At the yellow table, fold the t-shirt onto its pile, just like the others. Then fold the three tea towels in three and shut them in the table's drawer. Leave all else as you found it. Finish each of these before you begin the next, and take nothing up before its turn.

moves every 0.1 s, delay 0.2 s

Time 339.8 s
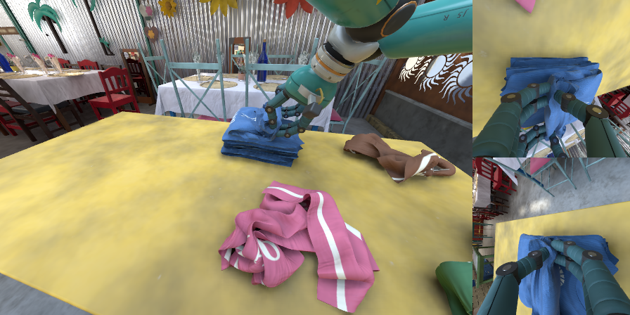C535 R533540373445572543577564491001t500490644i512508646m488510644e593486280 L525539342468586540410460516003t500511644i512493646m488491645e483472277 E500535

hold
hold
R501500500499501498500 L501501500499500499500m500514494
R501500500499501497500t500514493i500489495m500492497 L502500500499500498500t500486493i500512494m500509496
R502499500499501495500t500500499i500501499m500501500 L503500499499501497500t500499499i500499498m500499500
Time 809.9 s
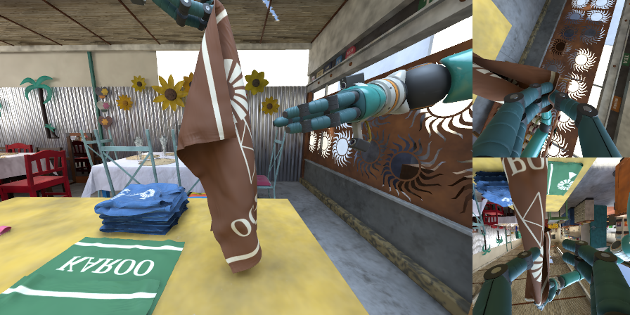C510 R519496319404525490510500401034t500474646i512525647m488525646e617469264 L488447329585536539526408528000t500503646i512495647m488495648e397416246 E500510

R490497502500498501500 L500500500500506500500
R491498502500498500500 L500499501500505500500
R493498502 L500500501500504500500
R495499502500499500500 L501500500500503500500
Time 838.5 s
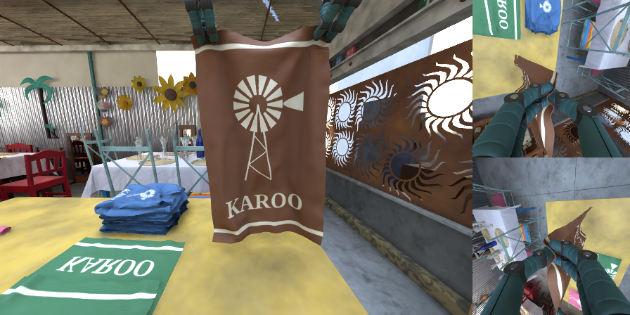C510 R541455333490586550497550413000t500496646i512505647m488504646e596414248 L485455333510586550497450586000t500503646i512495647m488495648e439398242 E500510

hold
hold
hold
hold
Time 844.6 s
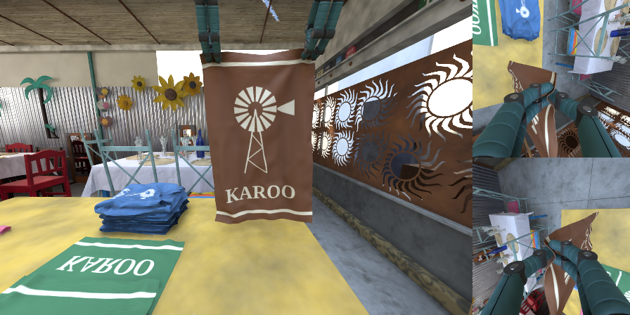C510 R543455352500581559500559419000t500496646i512505647m488504646e587415257 L485455352500581559500441581000t500503646i512495647m488495648e441408257 E500510

hold
hold
R500501500 L499500500
R499502500 L499501500e496502503
R499503501 L498502501e494503505
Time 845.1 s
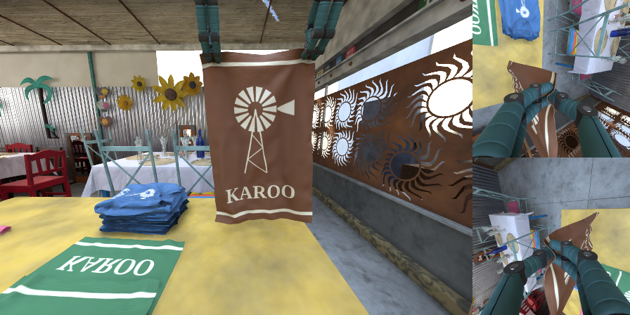C510 R543455352500581559500559419000t500496646i512505647m488504646e587415257 L485455352500581559500441581000t500503646i512495647m488495648e441408257 E500510

R498504502 L497503502e495503505
R498504502 L497502502e496502503
R498505501 L497502501
R498506501 L496503501
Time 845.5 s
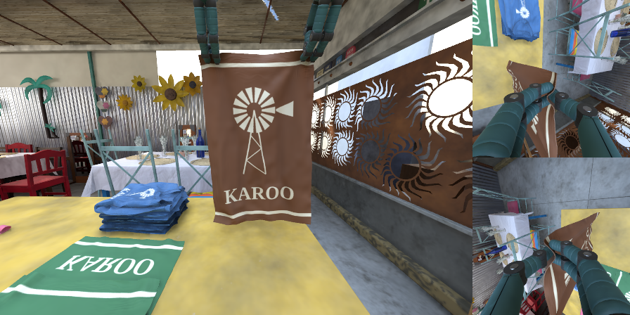C510 R542456352500581559500559419000t500496646i512505647m488504646e587415258 L484456352500581559500441581000t500503646i512495647m488495648e439409259 E500510

R498506502 L496503502
R498505502 L497503502
R499504502 L497502502
R499503501 L498502501
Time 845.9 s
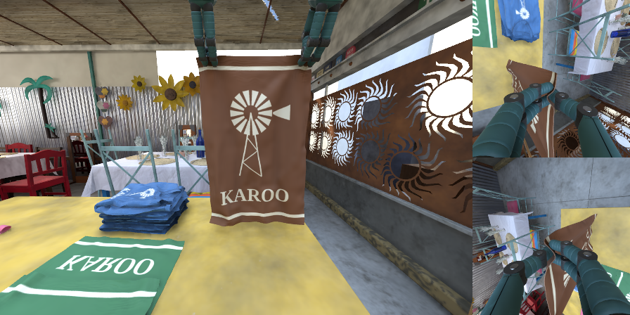C510 R541459353500581559500559419000t500496646i512505647m488504646e586416259 L483457353500581559500441581000t500503646i512495647m488495648e437409260 E500510

hold
R500501500 L499501500
hold
hold
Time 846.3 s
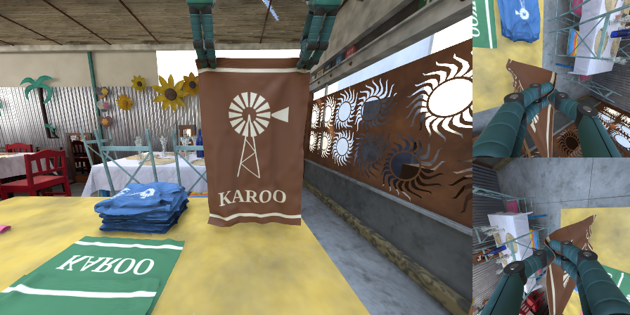C510 R541460353500581559500559419000t500496646i512505647m488504646e586416259 L482457353500581559500441581000t500503646i512495647m488495648e437409260 E500510

hold
hold
hold
hold
hold
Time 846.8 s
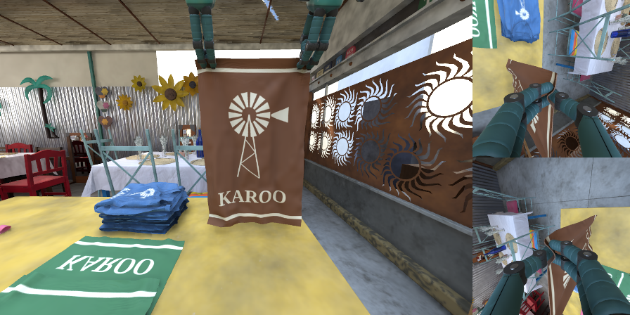C510 R541460353500581559500559419000t500496646i512505647m488504646e586416259 L482458353500581559500441581000t500503646i512495647m488495648e437409260 E500510

hold
R500503500 L500503500
R500507499 L500506500499500500500
R500511498499500500500 L500511498
R500514496498500500500 L500514496498500500500
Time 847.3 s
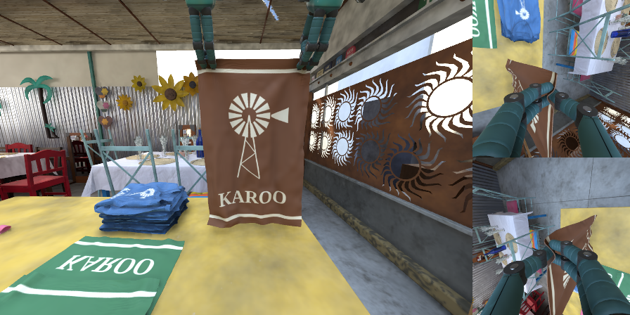C510 R541461353500581559500559419000t500496646i512505647m488504646e586416260 L482459353500581559500441581000t500503646i512495647m488495648e437410260 E500510

R500515490497500500500 L500515490497500500500e494501500
R500514484497500500500 L500515484497500500500e489501500
R499513481498500500500 L500512480498500500500
R500518480497500500500 L499518480497500500500
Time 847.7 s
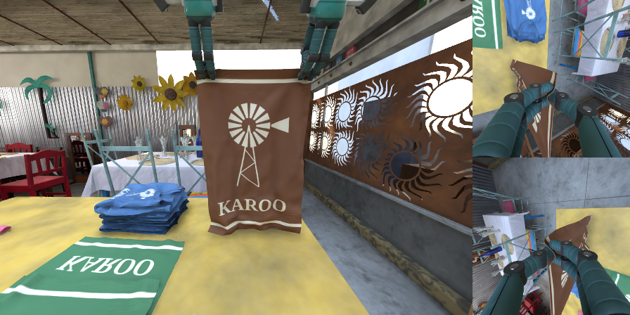C510 R541469348500583556500556417000t500496646i512505647m488504646e588417258 L482466348500583556500444583000t500503646i512495647m488495648e434411259 E500510

R501514482497500500500 L500514482497500500500
R500515482497500500500 L500514482497500500500e493499498
R500516482497500500500 L500516482497500500500e489502500
R500515482498500500500 L500516482497500500500e490502500
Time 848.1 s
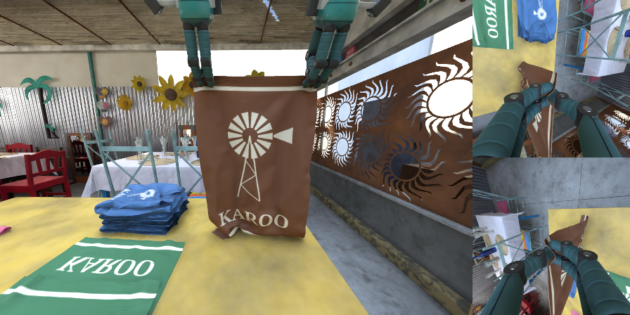C510 R541475341500585553500553415000t500496646i512505647m488504646e592417256 L482472341500585553500447585000t500503646i512495647m488495648e431409258 E500510

R500516482497500500500 L499516482497499500500
R500516482497500500500 L500516482497499500500
R501517482497500500500 L500517482497500501500
R500517483497500500500 L500516483
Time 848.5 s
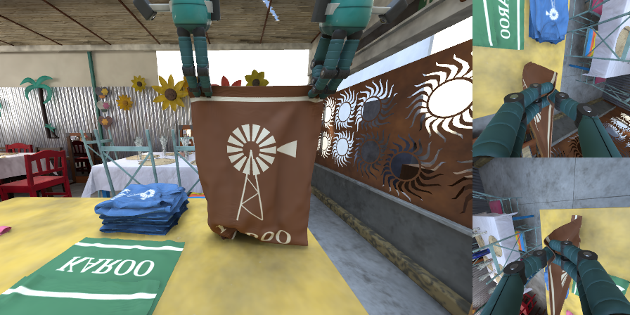C510 R541483332500587549500549413000t500496646i512505647m488504646e595417254 L482481332500587549500451587000t500503646i512495647m488495648e428410257 E500510

R500516483497500500500e504499496 L500516483497500500500
R500516483497500500500e501497496 L499516482
R500517483497500500500e504500497 L499517482497500500500
R500517482497500500500 L500517482497500500500e495503502
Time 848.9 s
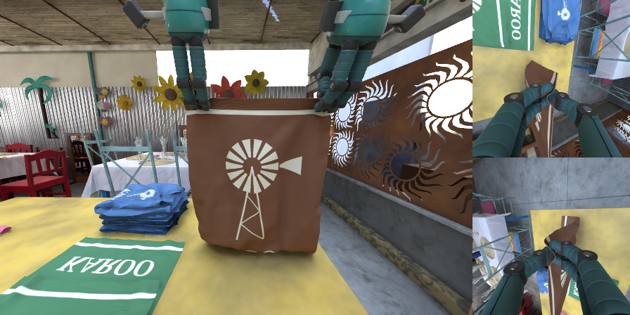C510 R541490324500589545500545411000t500496646i512505647m488504646e596417252 L482488324500589546500454589000t500503646i512495647m488495648e427409256 E500510

R500517483497500500500 L500517483496500500500e492507506
R500517484496500500500 L500517484495500500500e494506506
R500517484495500500500 L500517484495500500500e499504504
R501517484495500500500 L500516483495500500500
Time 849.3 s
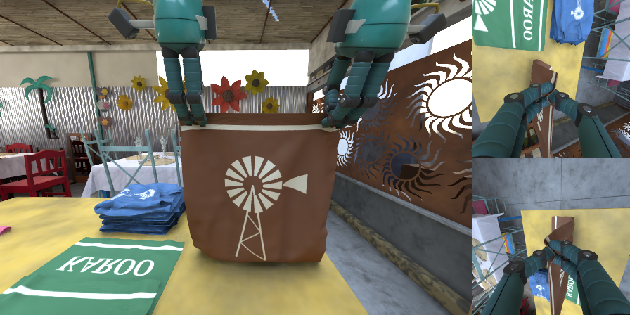C510 R541496318500591542500542409000t500496646i512505647m488504646e598418252 L482494318500591541500459591000t500503646i512495647m488495648e425410258 E500510

R501517483495500500500 L500516483495500500500
R500519483495500500500 L500519483495500500500
R500518484495500500500 L500518485495500500500
R500518484495500500500 L500518484495500500500
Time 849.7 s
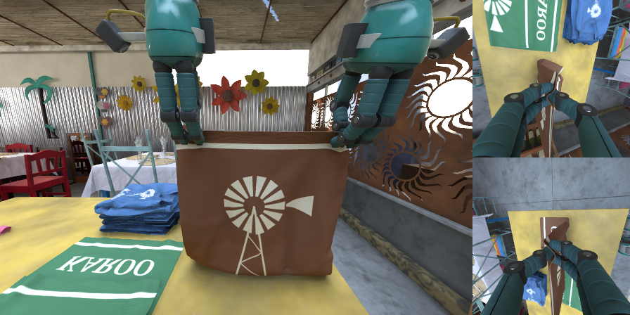C510 R541504310500594535500535406000t500496646i512505647m488504646e599419253 L482502310500594535500465594000t500503646i512495647m488495648e425411259 E500510

R500518484495500500500 L500518484495500500500
R500518484495500500500 L500518484495500500500
R500518485495500500500e496501504 L499518484495500500500
R500518485495500500500e497501504 L499518484495500500500
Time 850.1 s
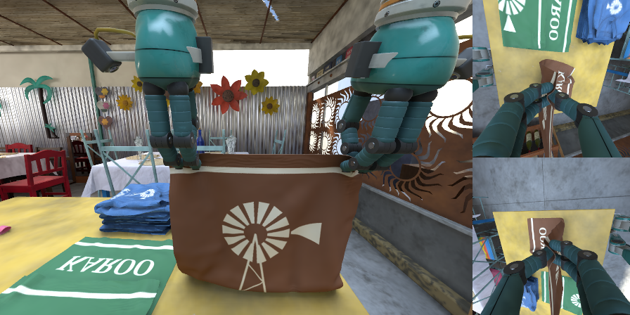C510 R541513302500596527500527404000t500496646i512505647m488504646e599421255 L482511302500596527500473596000t500503646i512495647m488495648e425413261 E500510

R500517484494500500500 L500517484494500500500
R501520484493500499500 L500519484493500500500
R500517486493500500500 L500517485493500500500
R500517485493500500500 L500517485493500500500
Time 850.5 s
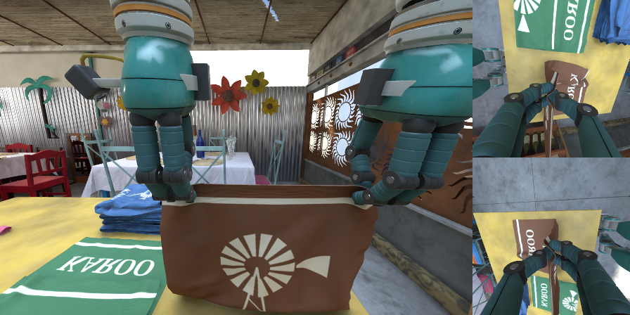C510 R541521295500598519500519402000t500496646i512505647m488504646e598423257 L482519295500598518500482598000t500503646i512495647m488495648e426416264 E500510

R500515487494500500500 L500515487494500500500
R500513489495500500500 L500513490495500500500
R500510492496500500500 L500510492496500500500
R500507495 L500506494
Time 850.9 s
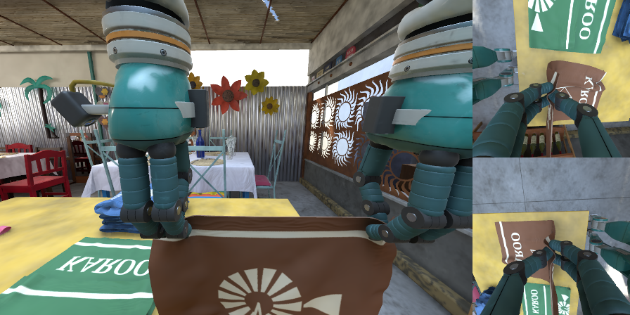C510 R541527290500599511500511401000t500496646i512505647m488504646e597425260 L482524290500599511500489599000t500503646i512495647m488495648e427419267 E500510

R500503498499500500500 L500503497499500500500
hold
hold
hold
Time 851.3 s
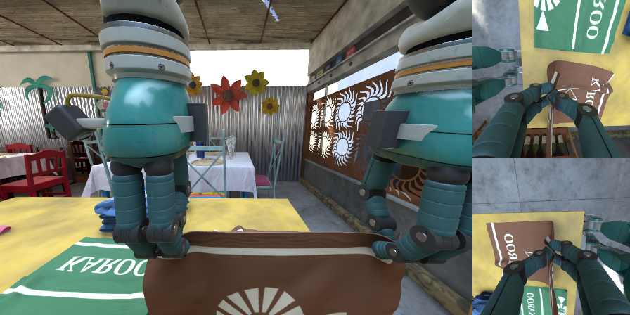C510 R541529289500600509500509400000t500496646i512505647m488504646e597426261 L482526289500600509500491600000t500503646i512495647m488495648e427420268 E500510

hold
hold
R500497502 L500497502501500500500
R500494504501500500500 L500494505
R500491507503500500500 L500491507502500500500
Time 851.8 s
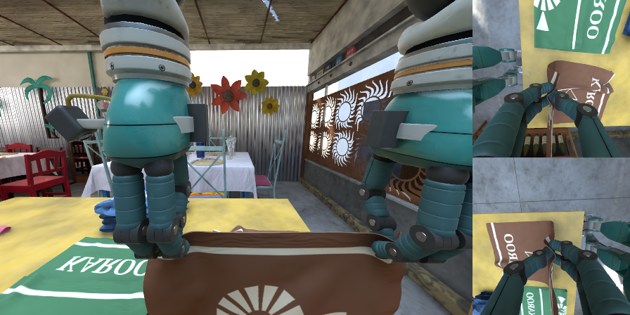C510 R541529289500600509500509400000t500496646i512505647m488504646e597426261 L482526289500600509500491600000t500503646i512495647m488495648e427420268 E500510

R500489509504500500500 L499490509503500500500
R500487512504500500500 L500487512504500500500
R501484514504500500500 L500484515505500500500
R501481517505500500500e501492492 L500481517506500500500
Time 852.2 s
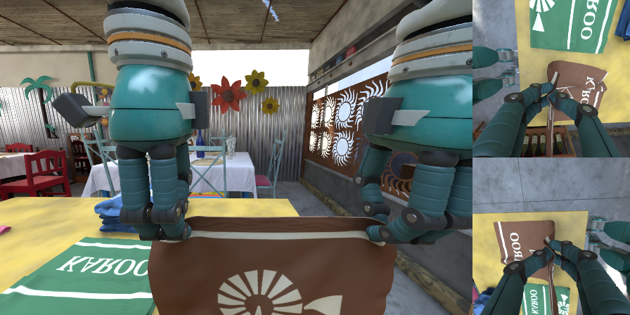C510 R541524292500599513500513401000t500496646i512505647m488504646e598425259 L482522292500599512500488599000t500503646i512495647m488495648e426419266 E500510

R500479518506500500500 L500479519506500500500
R499479518507500500500 L500478519506500500500
R500479520507500500500 L500479519506500500500
R500478520506500500500 L500479520507500500500
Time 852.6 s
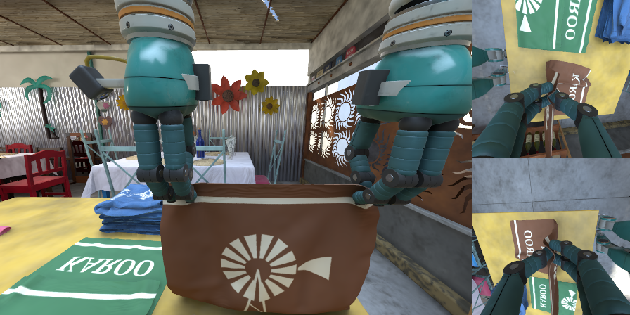C510 R541515301500597522500522403000t500496646i512505647m488504646e598422256 L482513301500598522500478598000t500503646i512495647m488495648e424416263 E500510

R500478519506500500500 L500479520507500500500e500492492
R500479519507500500500 L500479519506500500500
R500479520507500500500 L500479519506500500500
R500479520506500500500 L500479520506500500500
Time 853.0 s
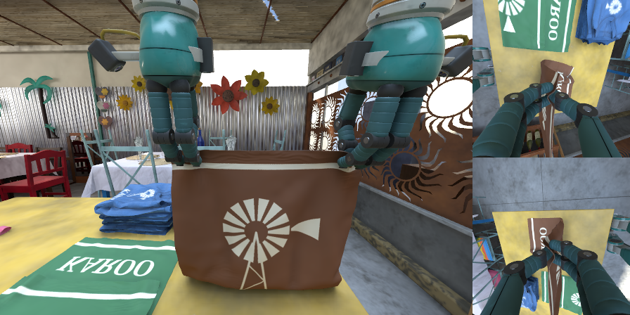C510 R541506310500595532500532405000t500496646i512505647m488504646e598420254 L482503310500595531500469595000t500503646i512495647m488495648e424413260 E500510

R500479520505500500500 L500478521506500500500
R500479519505500500500e496494497 L500479520506500500500
R500478519505500500500 L500479519505500500500
R500478519505500500500 L500478519504500500500
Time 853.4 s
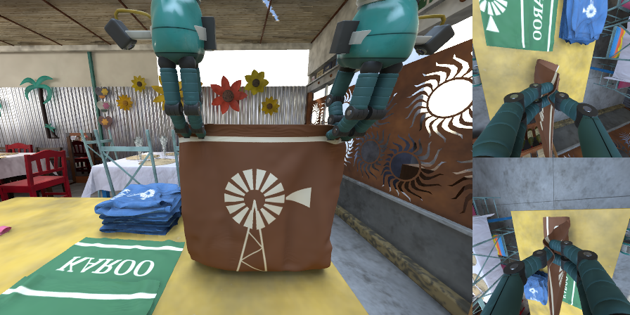C510 R541497318500592539500539408000t500496646i512505647m488504646e598418253 L482494319500592539500461592000t500503646i512495647m488495648e424412259 E500510

R500479519504500500500 L500478519504500500500
R500479520504500500500 L500479520504500500500
R500478520504500500500 L500479520505500500500
R500478520504500500500 L500479519505500500500
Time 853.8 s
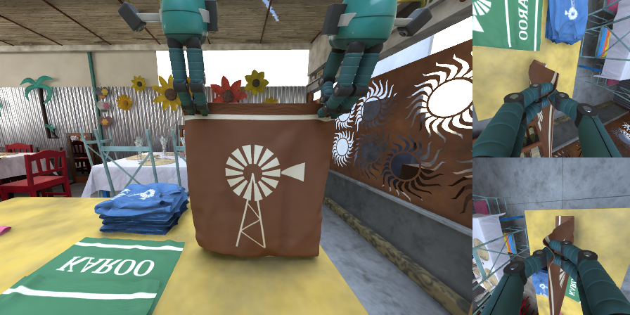C510 R541487327500589545500545411000t500496646i512505647m488504646e596417253 L482484327500590545500455590000t500503646i512495647m488495648e424412259 E500510

R500479519504500500500 L501479519504500500500
R500480519505500500500 L501480520504500500500e507499501
R500480521505500500500 L500480521504499500500e508499501
R500480522505500500500 L500480522505500500500e507501503
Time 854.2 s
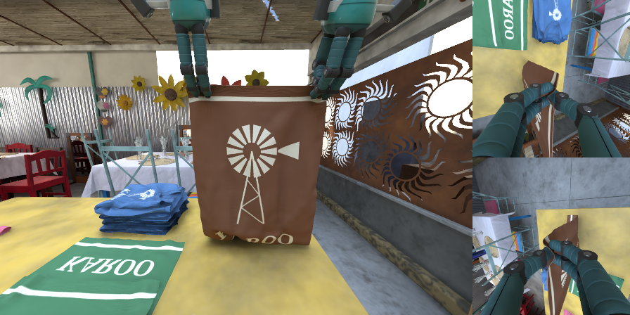C510 R541479335500587549500549413000t500496646i512505647m488504646e594417254 L482476335500587549500451587000t500503646i512495647m488495648e426412260 E500510

R500481522504500500500 L500481522505500500500e507502504
R499482522504500500500 L500483523505500500500e508503505
R500484523504500500500 L500485524504500500500e509504506
R500483525505500500500 L500483524505500500500e509504506
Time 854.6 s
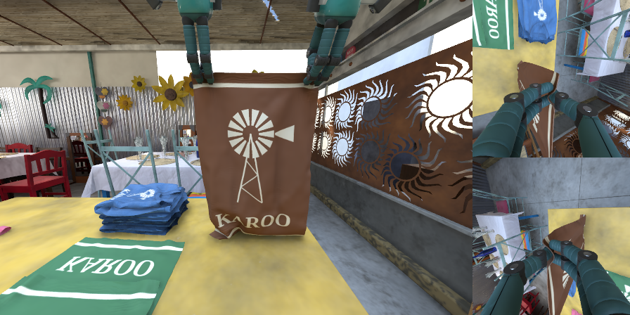C510 R541470344500584554500554416000t500496646i512505647m488504646e590417257 L482468344500584555500445584000t500503646i512495647m488495648e429413261 E500510

R501486525505501500500 L500485524505500500500
R500483525505500500500 L500484525505500500500
R500487525504500500500 L500488526504500500500
R500492527504500500500 L501491527504500500500
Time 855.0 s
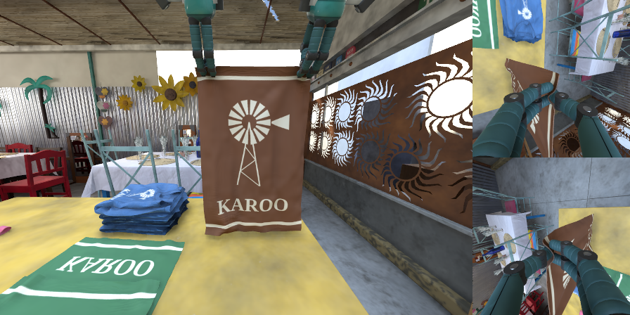C510 R541463355500580560500560420000t500496646i512505647m488504646e585418261 L482460355500580560500440580000t500503645i512495647m488495648e434415265 E500510

R500494528505500500500 L501494528504500500500
R500497526504500500500 L500497526504500500500
R500499523503500500500 L500499523504500500500
R500500519 L500500519
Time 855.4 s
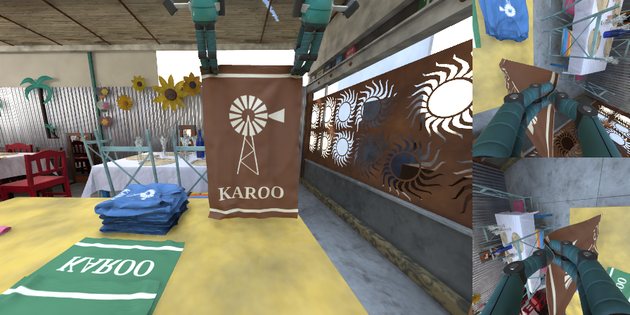C510 R541459367500577564500564423000t500496646i512505647m488504646e580422267 L482457367500577564500436577000t500503645i512495647m488495648e439421270 E500510

R500500516502500500500 L500500516502500500500
R500500512 L500500512
R500500508 L501500508
R500500504501501500500 L501500504501500500500
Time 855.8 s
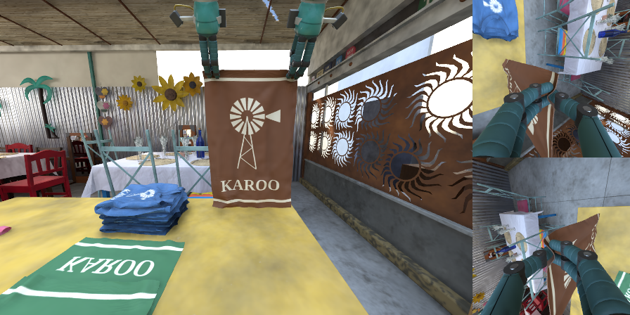C510 R541459375500575566500566425000t500496646i512505647m488504646e575425271 L482457375500575566500434575000t500503645i512495647m488495648e444426274 E500510

hold
R500500500
hold
hold
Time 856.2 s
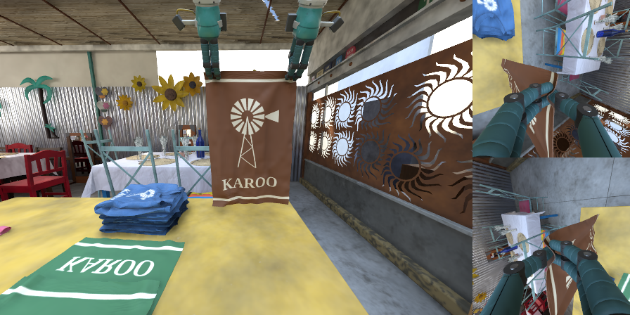C510 R541459376500574567500567426000t500496646i512505647m488504646e574426271 L482457376500574567500433574000t500503645i512495647m488495648e445427274 E500510

hold
hold
hold
hold
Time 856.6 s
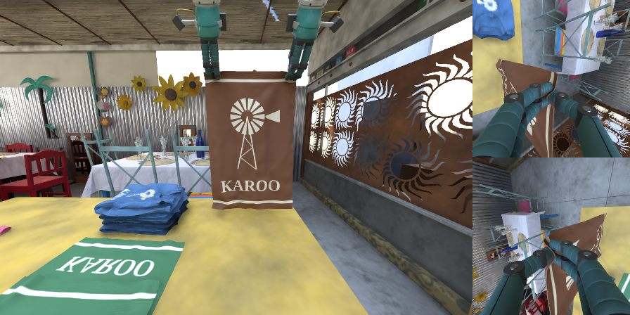C510 R541459377500574567500567426000t500496646i512505647m488504646e574426271 L482457376500574567500433574000t500503645i512495647m488495648e445427274 E500510

hold
hold
hold
hold
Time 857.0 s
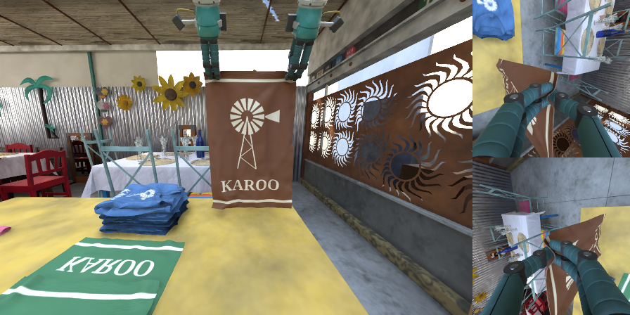C510 R541459377500574567500567426000t500496646i512505647m488504646e574426271 L482457376500574567500433574000t500503645i512495647m488495648e445427274 E500510

hold
hold
hold
hold
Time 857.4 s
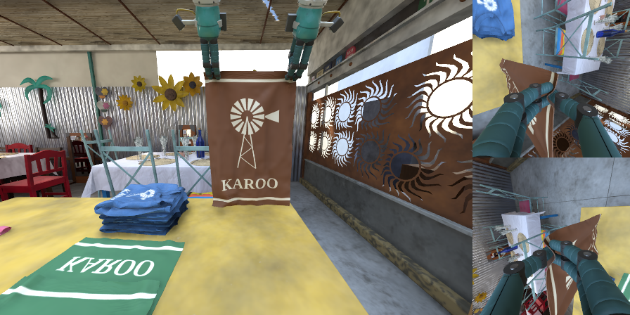C510 R541459377500574567500567426000t500496646i512505647m488504646e574426271 L482457376500574567500433574000t500503645i512495647m488495648e445427274 E500510

hold
hold
hold
hold
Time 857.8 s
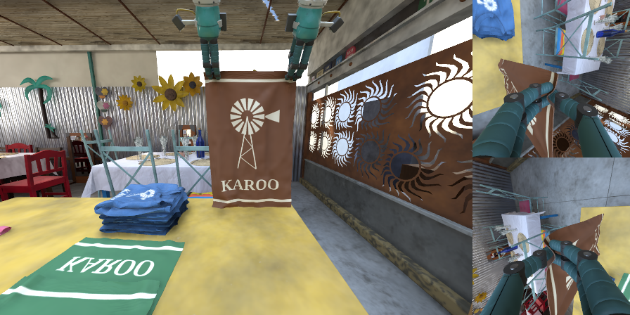C510 R541459377500574567500567426000t500496646i512505647m488504646e574426271 L482457376500574567500433574000t500503645i512495647m488495648e445427274 E500510

hold
hold
hold
hold
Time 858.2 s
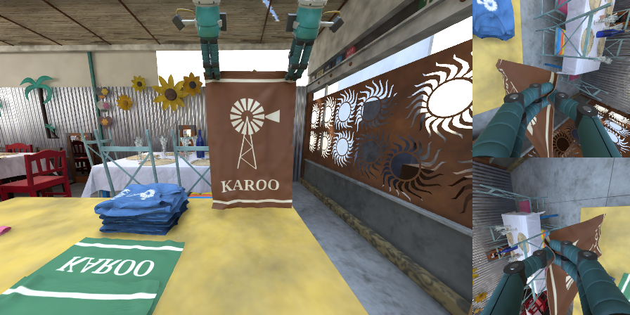C510 R541459377500574567500567426000t500496646i512505647m488504646e574426271 L482457376500574567500433574000t500503645i512495647m488495648e445427274 E500510

hold
hold
hold
hold
